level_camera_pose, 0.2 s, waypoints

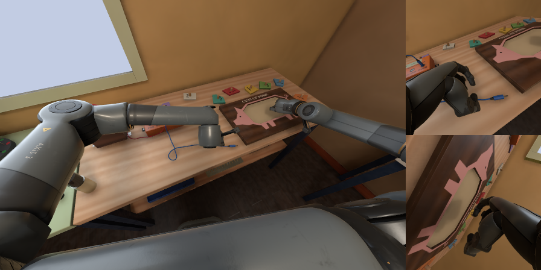R 431 485 558, 49 40 77, -87 28 41, 28, tips 17 16 108, 27 77 109, 6 44 75, -13 40 66. L 87 535 372, 40 91 4, 26 -7 -96, 9, tips 17 -29 108, 26 -64 109, 6 -44 75, -13 -40 67. Base. Head -9 53. Camera 602, 0 80 60, 100 0 0
R608621390549540577413528541028t500500500i500500500m500500500r500500500 L522634343540591504526493404009t500500500i500500500m500500500r500500500 B500500500 E500500

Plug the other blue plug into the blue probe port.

R608621389549540577413528541028m500499500r500500499 L530640339563578503525483405009t500501500 E502499
